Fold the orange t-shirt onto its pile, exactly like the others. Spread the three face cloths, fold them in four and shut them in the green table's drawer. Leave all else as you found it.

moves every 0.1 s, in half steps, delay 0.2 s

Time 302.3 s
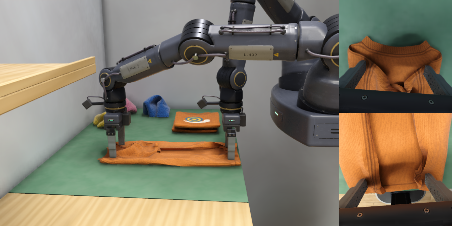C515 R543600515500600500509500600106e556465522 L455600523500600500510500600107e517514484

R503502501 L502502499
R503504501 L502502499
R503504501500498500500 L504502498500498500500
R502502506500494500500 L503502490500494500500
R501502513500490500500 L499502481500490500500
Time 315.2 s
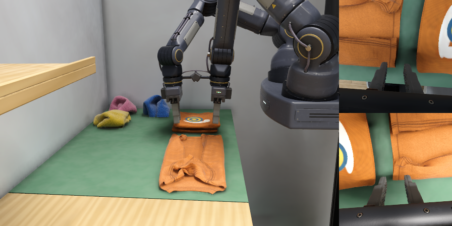C515 R503589561509600499489500401032e534483612 L537589557492600500512501599030e546457529

R503538497 L501540493
R501534497 L500534494
R501526497 L500524496
L501512497
R502502499
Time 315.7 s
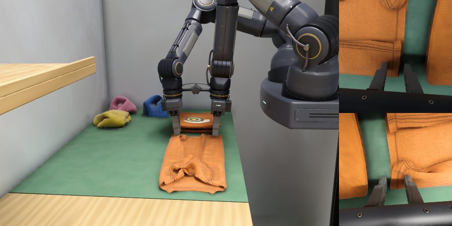C515 R503599560509600499488500401032e531490610 L537599556492600501512500599030e546464540

hold
R502500499
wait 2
L501500497
R502502499 L501502497
R502504499 L502504499
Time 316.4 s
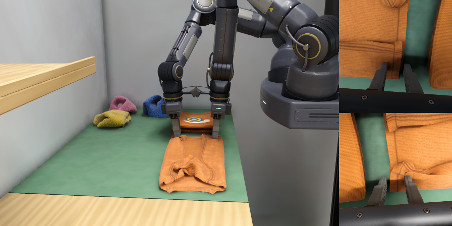C515 R503601560509600499489500401032e531491609 L536601555491600501512500599030e546465542

R502506499 L502504499
R502506499 L502504499
R502506499 L502504499
L500504500
L500504500
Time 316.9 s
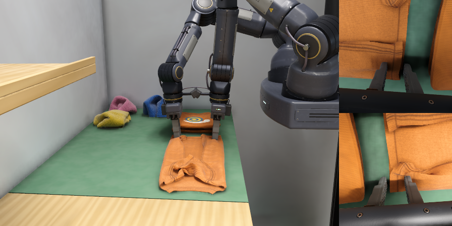C515 R503602560509600499489500401032e531491609 L536602555491600501512500599030e547466543

R504504498500502500494 L502504499500500500496
L501504497
R503504497500500500490 L501502497503500501492
R502504495 L500502496
R503504497502500499489 L501504497502500499495
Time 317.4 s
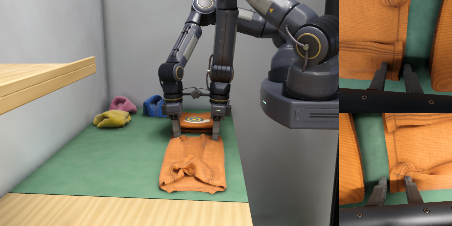C515 R503602560509600499488500401032e531491609 L536603555491600500512501599026e546467544

R502504499502500499500 L500502496
R502506499502500499496 L501502497500500500496
R501504497 L501504497
R502504499502500499496 L503504497500500500496
R503504497 L502502495
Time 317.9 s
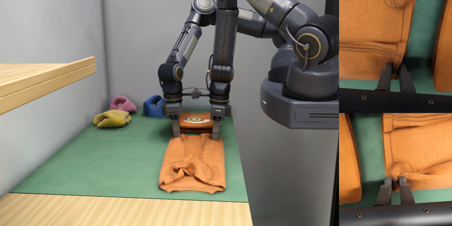C515 R503602559509600498488499401014e531492608 L536603554491600501512500599014e547467544

R504504498500500500497 L500502496502500499497
R503504497 L502504495
L502504495500500500500
R503504497
R502504495 L502502495
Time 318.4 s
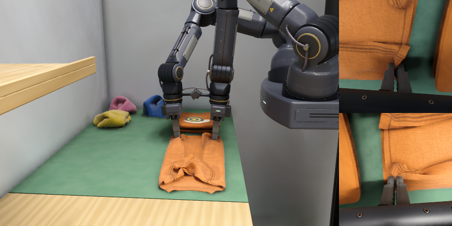C515 R503602558509600498488499401004e531492608 L536603554491600501512500599005e547467544

L502504495
hold
hold
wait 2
R502496499 L503496497498500501500
R502488499498500501500 L503486497496500500500
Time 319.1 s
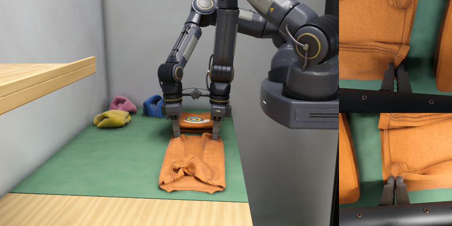C515 R503602558509600499488500401003e530492607 L536603553491600501512500599005e547467544

R502482499496500502500 L502478499496500500500
R502476499494498500500 L502474499494500500500
R503472501494498500500 L503472501494500500500
R503474501494500500500 L503474501496500500500
R502478499 L502478499496500500500
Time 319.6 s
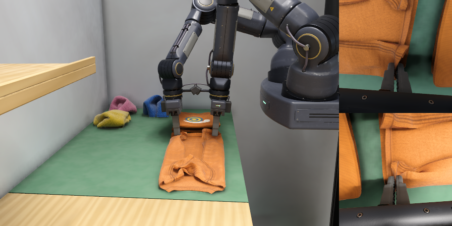C515 R503598558508600495489496401003e531490610 L536598553491600497512504599005e546464539

R502484499498500501500 L502484499
R502490499498500501500 L502490499498500501500
hold
hold
hold
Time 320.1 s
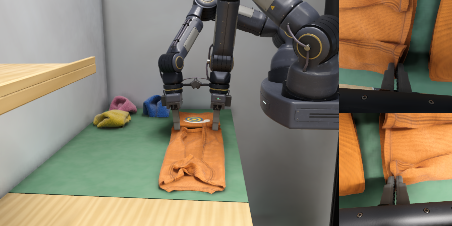C515 R503594558508599492488493401003e533487613 L536594553491599494512507599005e546460535

hold
hold
L503502501
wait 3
R502484504498500501500 L502482504496500502500
R502468510494500500500 L501468508494500502500
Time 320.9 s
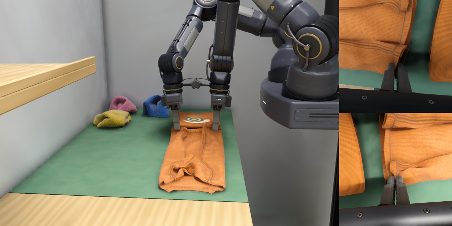C515 R503594558508599492488493401003e533487613 L536594553491599494512507599005e546461535

R502460514490500502500 L502460514492500501500
R502462516490500502500 L502462516490500502500
R501470519492500501500 L502470521492500501500
R503480523494500500500 L503482523494500500500
R503490529494500500500 L502488527494500500500
